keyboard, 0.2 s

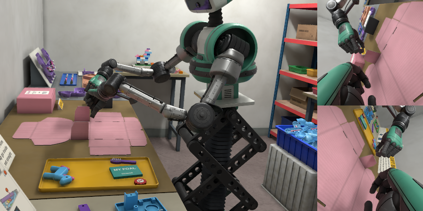R -287 397 1504, -47 85 -22, 17 -16 -97, 8, tips 18 30 107, 18 63 108, 6 43 74, -10 40 66, -21 39 60. L -250 396 1318, -51 86 5, 17 16 -97, 7, tips 18 -30 107, 18 -62 108, 6 -43 75, -10 -40 66, -21 -39 59. Base. Camera 495, 2 25 97, 100 -6 0

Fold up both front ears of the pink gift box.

R> d37 w30 q1 l2 x1 L> d45 s16 l2
